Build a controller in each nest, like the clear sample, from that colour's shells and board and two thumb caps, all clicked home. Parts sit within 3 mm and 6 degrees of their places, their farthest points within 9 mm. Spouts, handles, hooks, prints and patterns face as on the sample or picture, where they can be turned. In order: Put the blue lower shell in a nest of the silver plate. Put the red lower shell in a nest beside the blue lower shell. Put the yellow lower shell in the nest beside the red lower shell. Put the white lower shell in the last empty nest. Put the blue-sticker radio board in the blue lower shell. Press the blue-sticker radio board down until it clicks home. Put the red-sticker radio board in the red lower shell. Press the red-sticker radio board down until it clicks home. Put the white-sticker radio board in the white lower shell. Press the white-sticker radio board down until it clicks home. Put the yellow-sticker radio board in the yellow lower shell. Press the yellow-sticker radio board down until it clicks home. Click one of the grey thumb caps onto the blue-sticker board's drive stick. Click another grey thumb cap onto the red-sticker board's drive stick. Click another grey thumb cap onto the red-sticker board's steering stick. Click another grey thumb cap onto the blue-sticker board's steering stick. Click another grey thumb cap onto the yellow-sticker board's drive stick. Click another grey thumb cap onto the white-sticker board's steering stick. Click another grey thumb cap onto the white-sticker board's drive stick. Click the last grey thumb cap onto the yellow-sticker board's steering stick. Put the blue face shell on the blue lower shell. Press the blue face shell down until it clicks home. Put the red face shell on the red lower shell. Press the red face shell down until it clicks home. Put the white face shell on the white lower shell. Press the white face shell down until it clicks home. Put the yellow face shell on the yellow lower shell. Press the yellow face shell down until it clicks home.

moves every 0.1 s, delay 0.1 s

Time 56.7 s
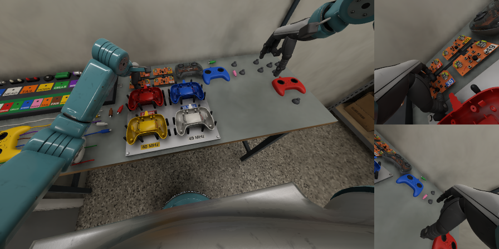C559 R569565352500600500480500598056t515499624i515595626m506544574e627536281 L446600361500600500521500402021t516478607i517428608m506457574e418577277

Li500505500
Lt500502500i500501500
Lt500500499i500503499m500500498
Lm500500497
L500500499t500496499i500504499m500500497
L500494499i501504499m500500497
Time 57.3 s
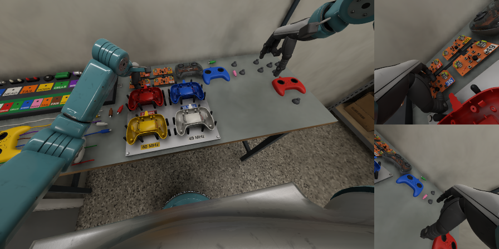C559 R569565352500600500480500598056t515499624i515595626m506544574e627536281 L446600361500600500521500402020t516478606i517430608m506457572e418577277

L500485500m500500497
L500470500i501505499m500500497
L503461500
L513463496m500500498e503479512
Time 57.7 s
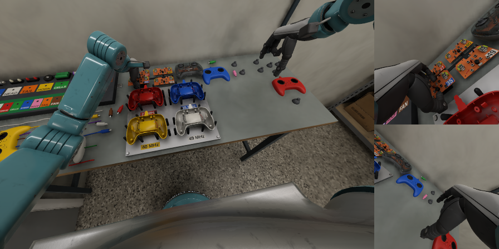C559 R569565352500600500480500598056t515499624i515595626m506544574e627536281 L446591361500600500521500402019t516477606i517430608m506456569e418573280

L526471492e503478512
L539481488e505478513
L548491485499500500500e509479513
L552497484e513479513
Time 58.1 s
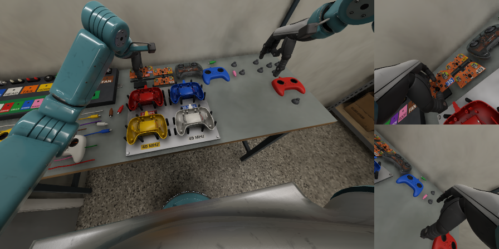C559 R569566352500600500480500598056t515499624i515595626m506544574e627537281 L456581358500600500521500402019t516477607i517430608m506456567e419566285

L553499483e516477513
L553500483e520476513
L552501483499500500500e525477512
L549506484e530487509
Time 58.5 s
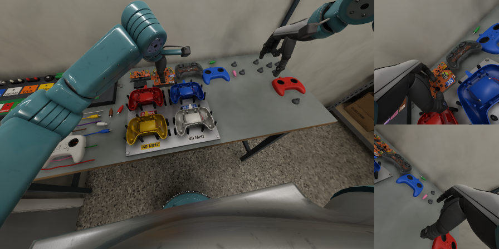C559 R569566352500600500480500598056t515499624i515595626m506544574e627537281 L482581351499600500521500402019t516477607i517430608m506456567e429554291

L544510486e529493505
L530514490e518495503
L515516495e506496502
L504511499e500498501
